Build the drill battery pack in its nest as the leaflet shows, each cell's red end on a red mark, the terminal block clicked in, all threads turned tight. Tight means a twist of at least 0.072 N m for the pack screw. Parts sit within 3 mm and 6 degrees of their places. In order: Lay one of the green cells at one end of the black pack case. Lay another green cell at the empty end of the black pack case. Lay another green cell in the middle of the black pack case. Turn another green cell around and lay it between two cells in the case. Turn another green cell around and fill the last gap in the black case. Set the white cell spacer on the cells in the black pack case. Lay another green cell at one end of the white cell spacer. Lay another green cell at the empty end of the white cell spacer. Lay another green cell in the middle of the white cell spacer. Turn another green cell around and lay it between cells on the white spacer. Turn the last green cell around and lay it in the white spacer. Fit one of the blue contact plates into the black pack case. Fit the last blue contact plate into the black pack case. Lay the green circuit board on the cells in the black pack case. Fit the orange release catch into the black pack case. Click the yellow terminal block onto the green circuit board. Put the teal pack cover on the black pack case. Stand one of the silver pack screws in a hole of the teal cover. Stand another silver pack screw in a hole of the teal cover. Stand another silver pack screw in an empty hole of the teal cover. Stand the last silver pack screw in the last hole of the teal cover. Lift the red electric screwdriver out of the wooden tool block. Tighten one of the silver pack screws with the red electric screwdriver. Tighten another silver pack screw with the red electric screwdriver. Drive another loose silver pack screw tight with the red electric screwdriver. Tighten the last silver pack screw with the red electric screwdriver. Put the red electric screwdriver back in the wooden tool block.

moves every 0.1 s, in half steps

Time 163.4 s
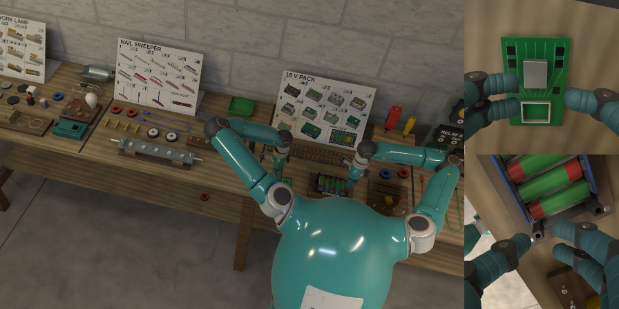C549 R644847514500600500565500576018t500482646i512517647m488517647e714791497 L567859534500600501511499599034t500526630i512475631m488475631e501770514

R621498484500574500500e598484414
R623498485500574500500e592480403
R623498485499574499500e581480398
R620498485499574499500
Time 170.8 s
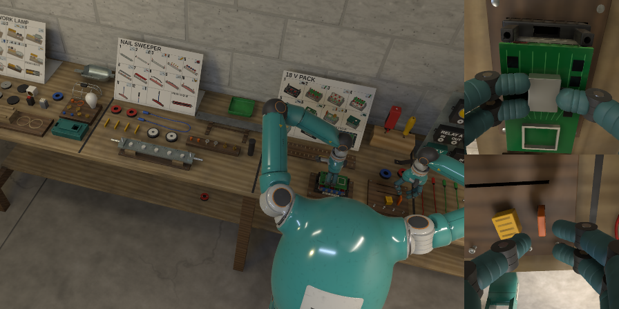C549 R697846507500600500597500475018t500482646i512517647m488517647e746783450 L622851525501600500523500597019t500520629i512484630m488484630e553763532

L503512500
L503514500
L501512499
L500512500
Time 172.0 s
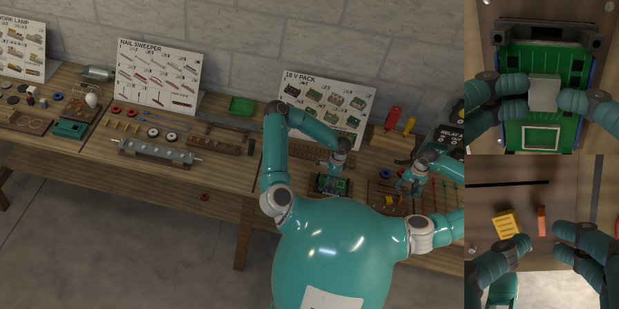C549 R697846507500600500597500475018t500482646i512517647m488517647e746783451 L623856525501600500523500597019t500520629i512484630m488484630e555766534

hold
L500500500t500497499i500503499m500503499
Lt500499500i500500501m500500501
Lt500501500i500498500m500498500
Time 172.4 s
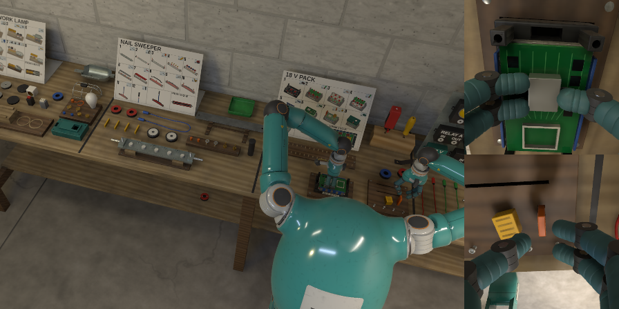C549 R697846507500600500597500475018t500482646i512517647m488517647e746783451 L623856525501600500523500597021t500521629i512483631m488483631e555766534

Lt500503500i500497500m500497500
Lt500504499i500496499m500496499
Lt500506501i500494500m500494500
Lt500503500
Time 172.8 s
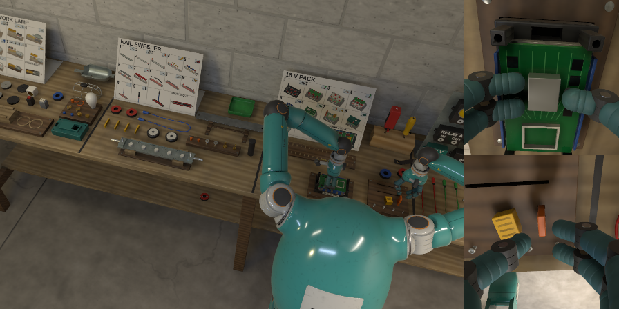C549 R697846507500600500597500475018t500482646i512517647m488517647e746783451 L623856525501600500523500597030t500526630i512478630m488478630e555766534

hold
hold
hold
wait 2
R500516503500498500500
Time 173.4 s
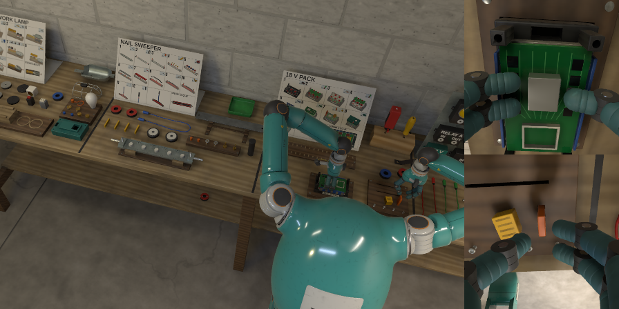C549 R697846507500600500597500476018t500482646i512517647m488517647e746783451 L623856525501600500523500597033t500526629i512476631m488476631e555766534

R502534504500496500500
R502540504
R501536501
R500522500
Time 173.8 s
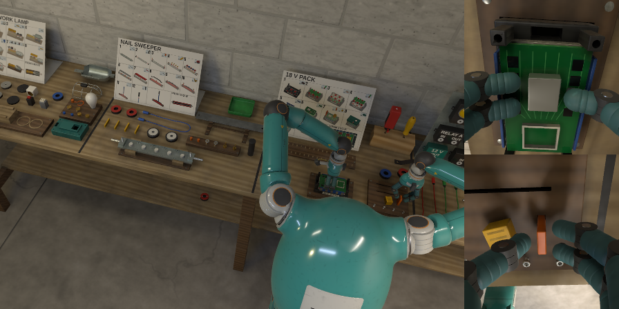C549 R697854507500600500597500477018t500482646i512517647m488517647e746786452 L623856525501600500523500597033t500526629i512476631m488476631e555766534

R500510500
hold
hold
Rt500505500i500496500m500496500
Ri500495500m500495500
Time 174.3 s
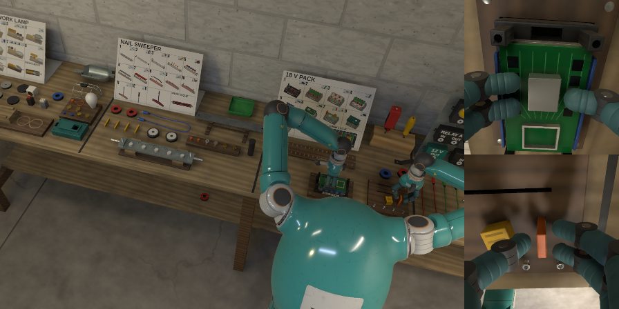C549 R697855507500600500597500477018t500482646i512517647m488517647e746787452 L623856525501600500523500597033t500526629i512476631m488476631e555766534

Rt500505500i500495500
Rt500505500i500495500m500495500
Rt500505500i500495500m500495500
Rt500505500i500495500m500495500
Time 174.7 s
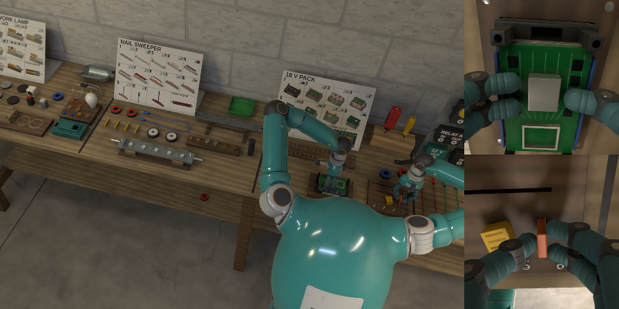C549 R697855507500600500597500477006t500489646i512511647m488511647e746787452 L623856525501600500523500597033t500526629i512476631m488476631e555766534

Rt500503499i500498499m500498499
Rt500506497i500495498m500496498
Rt500510494i500492496m500493496
Rt500511494m500492496
